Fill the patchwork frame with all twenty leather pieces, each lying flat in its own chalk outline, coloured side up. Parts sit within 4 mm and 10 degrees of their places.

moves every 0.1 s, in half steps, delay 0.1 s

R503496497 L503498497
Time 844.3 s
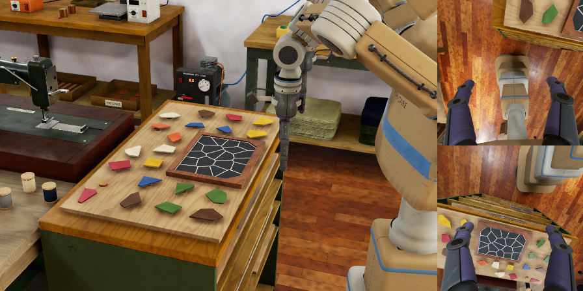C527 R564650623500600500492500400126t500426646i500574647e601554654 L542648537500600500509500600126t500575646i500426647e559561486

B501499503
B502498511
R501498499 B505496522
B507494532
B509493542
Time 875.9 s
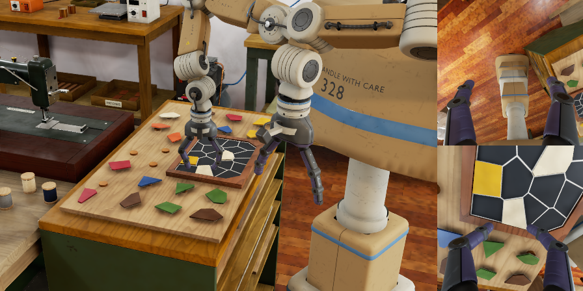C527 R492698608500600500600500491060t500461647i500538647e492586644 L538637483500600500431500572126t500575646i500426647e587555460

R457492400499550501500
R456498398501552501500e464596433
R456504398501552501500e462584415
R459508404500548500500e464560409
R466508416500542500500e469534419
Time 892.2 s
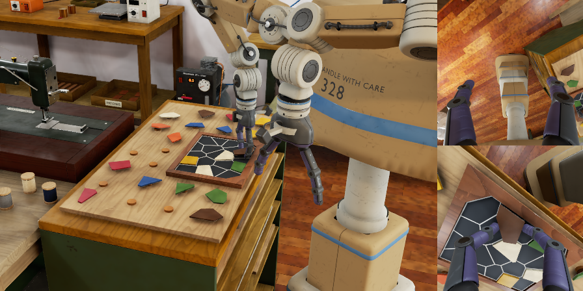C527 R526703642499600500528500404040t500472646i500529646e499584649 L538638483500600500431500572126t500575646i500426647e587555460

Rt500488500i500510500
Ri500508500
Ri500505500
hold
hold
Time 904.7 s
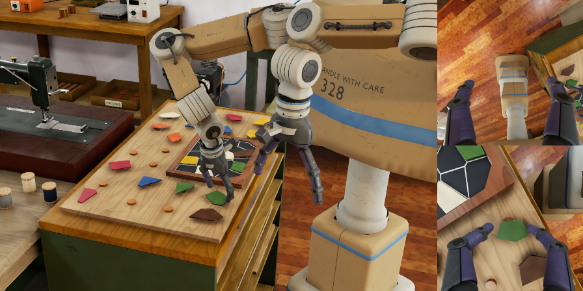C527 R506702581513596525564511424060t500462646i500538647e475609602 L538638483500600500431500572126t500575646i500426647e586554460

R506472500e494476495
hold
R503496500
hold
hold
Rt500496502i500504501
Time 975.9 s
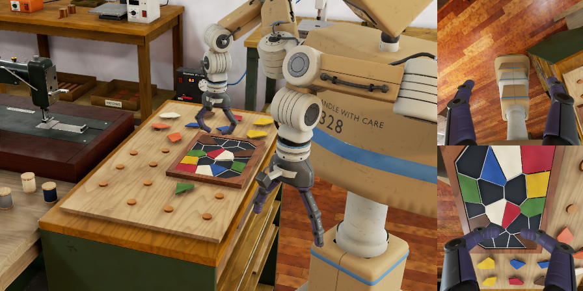C527 R503689643500600501406500534033t500475630i500524631e545585651 L538653471500600500429500571126t500575646i500426647e584576447

B496498500
B490494500
B482490500
B475487500
B468483500
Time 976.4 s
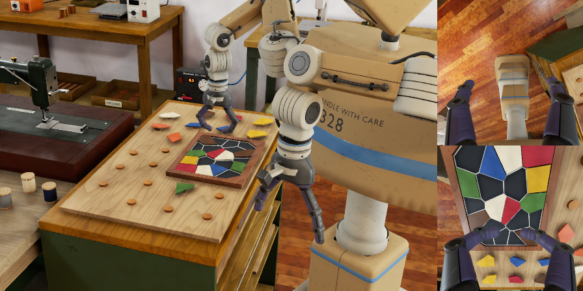C527 R505689648500600501406500534033t500475630i500524631e548585659 L539653477500600500429500571126t500575646i500426647e586576454

B462479500
B458477500
B453475501
B451473501
B448471500
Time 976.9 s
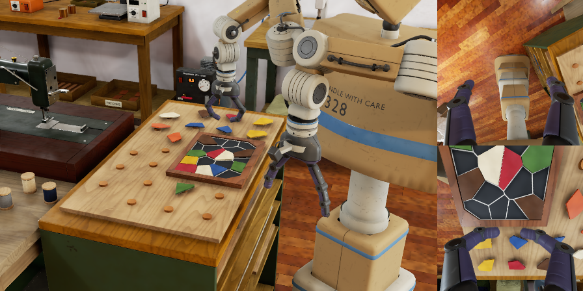C527 R511689669500600501406500534033t500475630i500524631e553585678 L546653498500600500429500571126t500575646i500426647e592576473

B448472500
B448472500
B449472500
B450473500
B454475500
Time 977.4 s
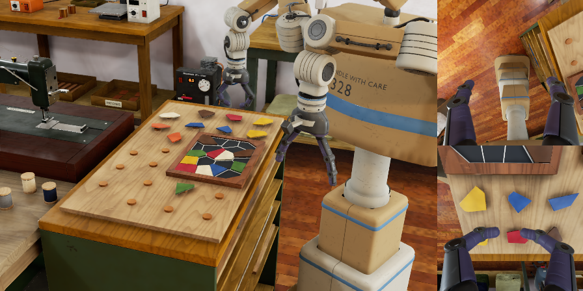C527 R520689699500600501406500534033t500475630i500524631e562585708 L555653528500600500429500571126t500575646i500426647e601576504

B458477500
B464481500
B469483500
B477487500
B484491500
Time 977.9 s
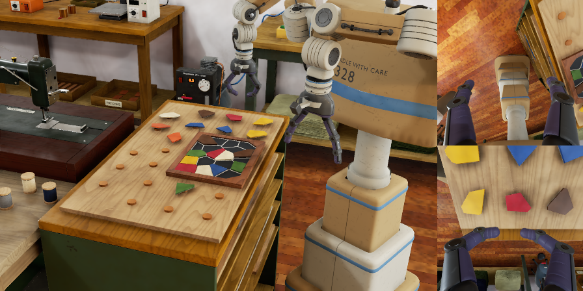C527 R527689723500600501406500534033t500475630i500524631e569585731 L562653551500600500429500571126t500575646i500426647e608576527

B492496500
hold
hold
hold
hold
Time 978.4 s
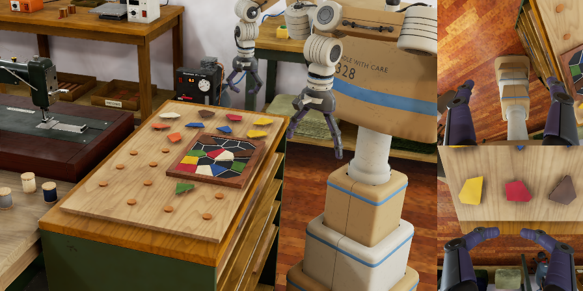C527 R528689727500600501406500534033t500475630i500524631e570585736 L563653556500600500429500571126t500575646i500426647e610576531

hold
hold
hold
hold
R503492500e491488497 L503494500
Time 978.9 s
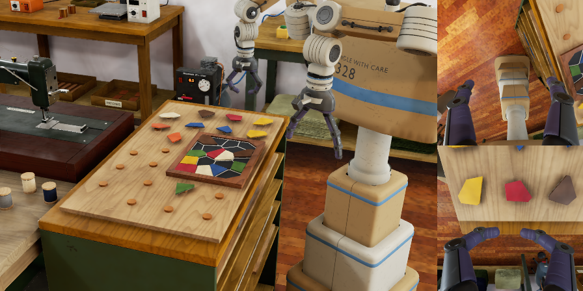C527 R528689727500600501406500534033t500475630i500524631e570585736 L563653556500600500429500571126t500575646i500426647e609576532

R503480500e481460494 L504480501e499480504
R503464500e474434490 L504462501e499464504
R503452500e474422487 L503450500e500454506
R503446500e477422487 L503448500e499454507
R503450500e478430488 L504452498e497456506
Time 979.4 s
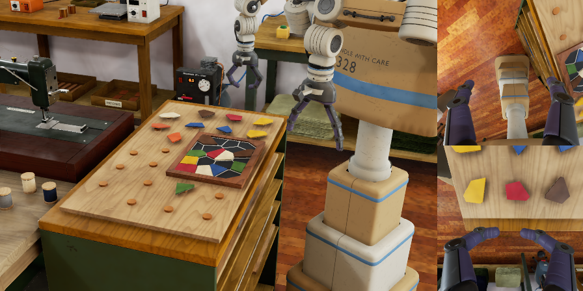C527 R528682727500600501406500534033t500475630i500524631e566572734 L563646556500600500429500571126t500575646i500426647e610569532

R503456500e476436491 L503458500e497458503
R503470500e473450494 L503472500e496468502
Re476470494
hold
hold
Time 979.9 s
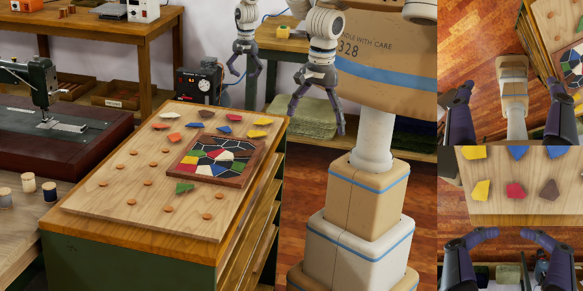C527 R528674727500600501406500534033t500475630i500524631e559557731 L563638556500600500429500571126t500575646i500426647e610560532

hold
hold
Rt500499501i500501501
Rt500492507i500508507
Rt500476516i500525516
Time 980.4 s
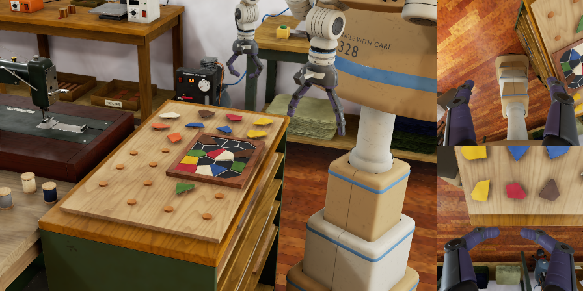C527 R528674727500600501406500534034t500474631i500525632e560557731 L563637556500600500429500571126t500575646i500426647e610560532

Rt500461515i500538515
Rt500462508i500540508
Rt500477502
Rt500488499i500514499
Rt500495499
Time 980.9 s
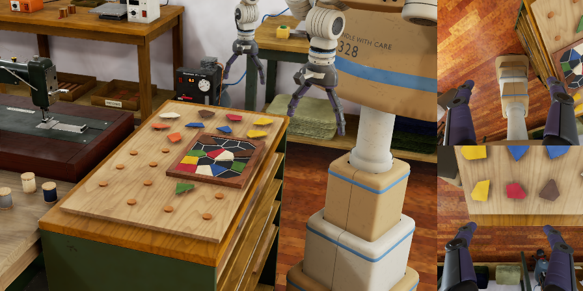C527 R528674727500600501406500534126t500428647i500572647e560557731 L563637556500600500429500571126t500575646i500426647e610560532

Rt500497499
R503498500500498500500t500507500i500491500
R503502497500492500500t500512500i500488500
R500506494500482500500
R497514492500470500500t500509499i500490499
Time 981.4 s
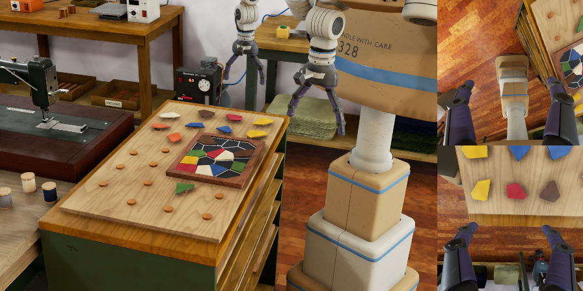C527 R528675727500600501404500528110t500437647i500563647e559558731 L563637556500600500429500571126t500575646i500426647e610560532

R498518490500462500500t500506499i500490499
R497520489500458500500t500505500i500489500
R497520489500458500500t500506500i500488500
R495522487500456500500t500507500i500488500
R495522487500456500500t500507500i500488500
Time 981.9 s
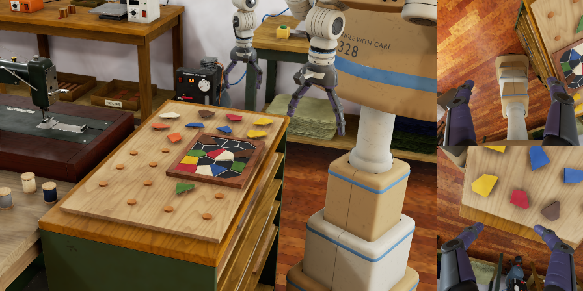C527 R526681724500600501401500490084t500447646i500547647e553562732 L563637556500600500429500571126t500575646i500426647e610560532

R495520487499456501500t500507500i500488500
R497520489499456501500t500508500i500489500
R497520489500456500500t500508500i500495500
R495522487500456500500t500508500i500496500
R497522489500458500500t500508500
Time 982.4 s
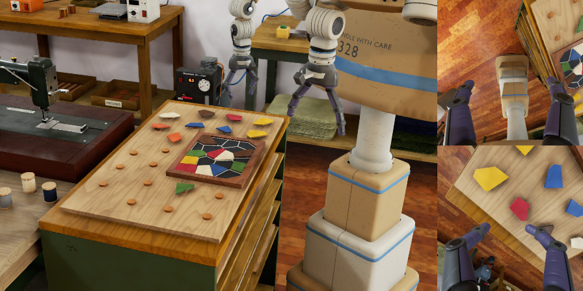C527 R524687721500600500413500451060t500458646i500535647e546566732 L563637556500600500429500571126t500575646i500426647e610560532

R495522487500456500500t500501500i500495500
R498520487501456501500t500501500i500499500
R498520487500456500500t500502500i500497500
R497520489500456500500t500507499i500493498
R495522487500456500500t500505500i500501500
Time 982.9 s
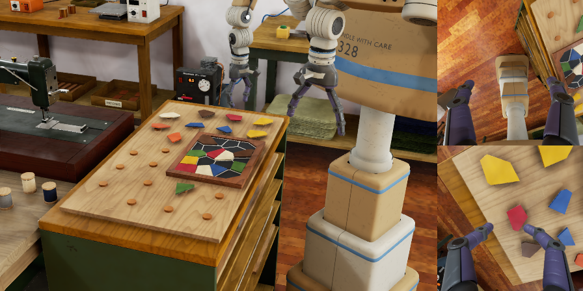C527 R523693718500600500437500423053t500462646i500532647e540570731 L563637556500600500429500571126t500575646i500426647e610560532

R495522487500456500500e480524498
R497520489499458501500e481522496
R497514492499464501500e483518495
R498510493500470500500
R498508493501478501500
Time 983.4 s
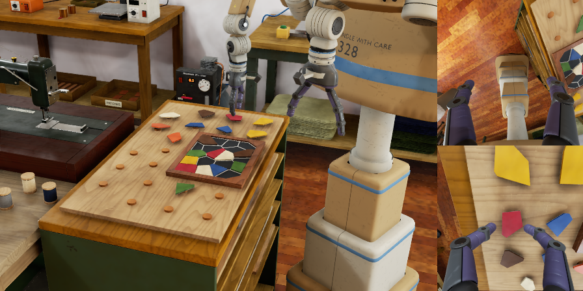C527 R521699715500600500469500405050t500467646i500533647e535575730 L563637556500600500429500571126t500575646i500426647e610560532

R501506496501488501500
R503502497
hold
hold
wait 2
R503510500
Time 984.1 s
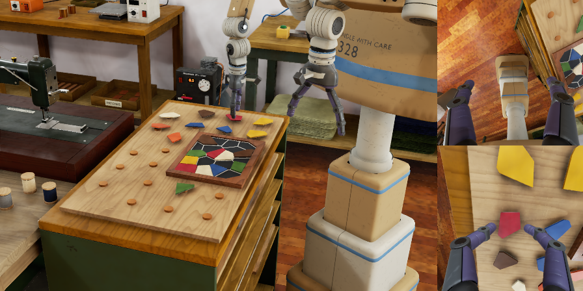C527 R521700714500600500477500403050t500467646i500533647e533577729 L563637556500600500429500571126t500575646i500426647e610560532

R504524501
R501526501
R501518501
R503508500
hold
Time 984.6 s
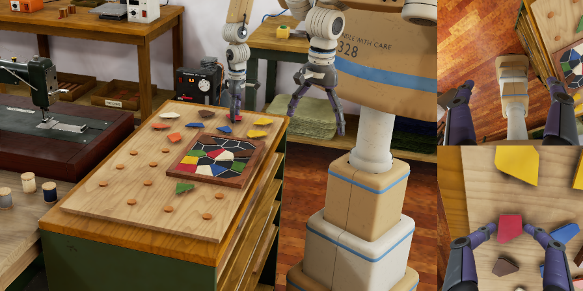C527 R521706714500600500477500403049t500467646i500532646e529581728 L563637556500600500429500571126t500575646i500426647e610560532

hold
hold
Rt500505500i500495500
hold
Rt500505500
Rt500505500i500495500
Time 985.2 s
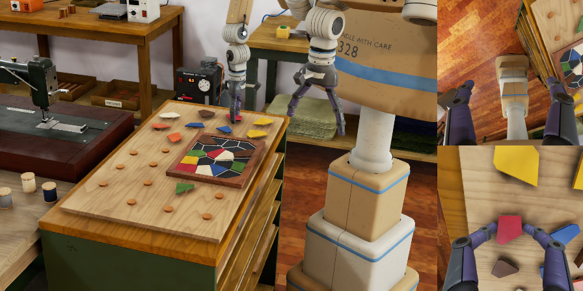C527 R521706714500600500477500403043t500470646i500530646e529581728 L563637556500600500429500571126t500575646i500426647e610560532

Rt500502500i500499500
Ri500498500
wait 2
R504488501
R504476498500498500500
R501470482500484500500
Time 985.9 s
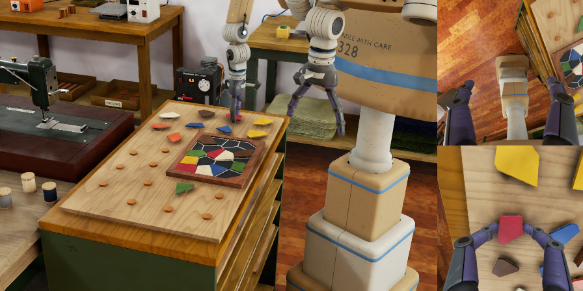C527 R521704714500600500477500403042t500472646i500530647e531580728 L563637556500600500429500571126t500575646i500426647e610560532

R500468459500468500500
R496466428500444500500
R493470405500426500500
R494480390500412500500
R493492387500410500500
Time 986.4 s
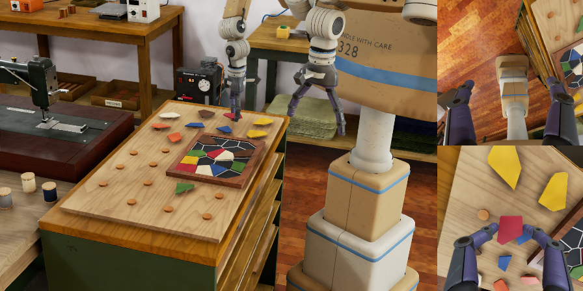C527 R519697697500600500523500403042t500472646i500530647e528579727 L563637556500600500429500571126t500575646i500426647e610560532

R493496384500408500500
R491498387500410500500
R492502394500416500500
R496506414501430501500
R499508439501452501500
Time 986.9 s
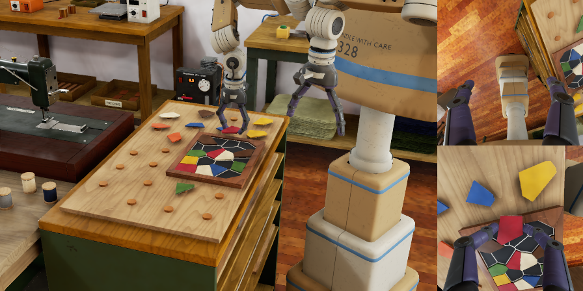C527 R517697668500600500587500450042t500472646i500530647e512594714 L563637556500600500429500571126t500575646i500426647e610560532

R502508466500472500500
R501504484500488500500
hold
hold
hold
R503496500
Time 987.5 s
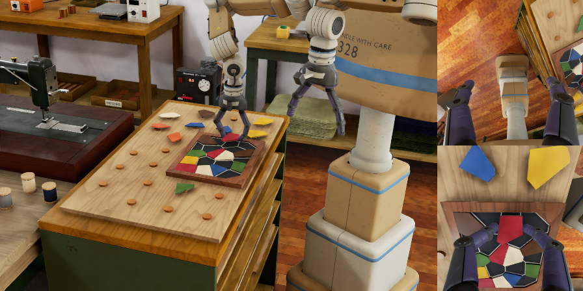C527 R516699661500600500594500467042t500472646i500530647e507601706 L563637556500600500429500571126t500575646i500426647e610560532

hold
hold
R503506500
R501514501
R503514500e496502493
R503510500
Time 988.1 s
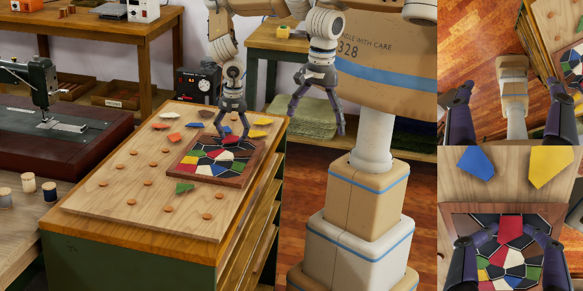C527 R516701662500600500594500467042t500472646i500530647e507602706 L563637556500600500429500571126t500575646i500426647e610560532

R503504500
hold
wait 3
Rt500500499i500499500
Rt500499500i500499500
Rt500498500i500502500
